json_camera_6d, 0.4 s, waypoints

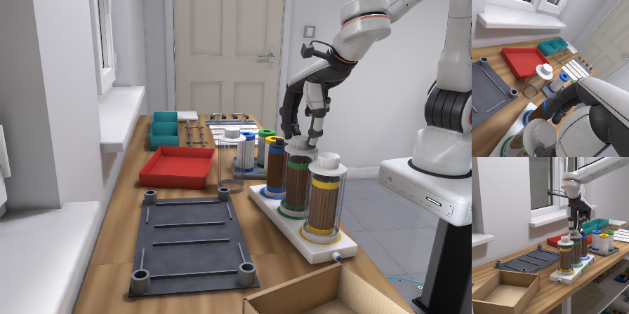R 156 -51 917, -4 94 33, -41 -32 86, 57, tips 22 27 177, 34 105 178, 9 105 178, -14 57 94, -30 55 85. Base. Camera 484, 3 -94 -33
{"arm": {"position": [0.156, -0.051, 0.917], "rotation": [-0.911, 0.097, -0.401, -0.411, -0.315, 0.856], "gripper": 0.057, "thumb": [0.022, 0.027, 0.177], "index": [0.034, 0.105, 0.178], "middle": [0.009, 0.105, 0.178], "ring": [-0.014, 0.057, 0.094], "little": [-0.030, 0.055, 0.085]}, "base": [0.000, 0.000, 0.000]}

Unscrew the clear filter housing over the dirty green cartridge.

{"arm": {"position": [0.156, -0.049, 0.917], "rotation": [-0.910, -0.161, 0.383, 0.415, -0.296, 0.860], "gripper": 0.057, "thumb": [0.022, 0.027, 0.177], "index": [0.034, 0.106, 0.178], "middle": [0.009, 0.105, 0.178], "ring": [-0.015, 0.056, 0.094], "little": [-0.031, 0.056, 0.084]}, "base": [0.000, -0.001, 0.000]}
